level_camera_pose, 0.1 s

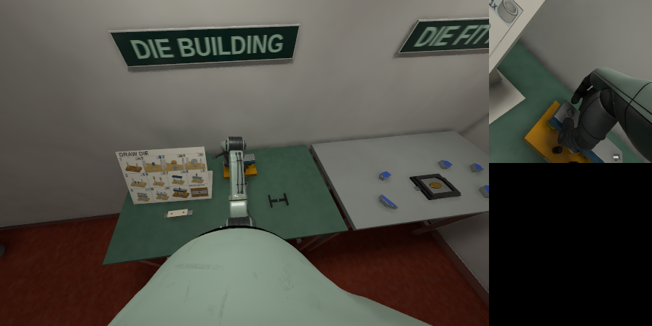R -98 730 599, 0 100 0, -32 0 95, 19, tips 22 29 129, 23 83 130, 8 52 89, -13 48 79. Base. Head -6 52. Camera 846, 0 79 61, 100 0 0
R475683400500600500468500595019t500500500i500500500m500500500r500500500 B500500500 E500500

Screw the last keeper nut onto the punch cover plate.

R475682400500600500467500595019i500501500m499500500r500500499
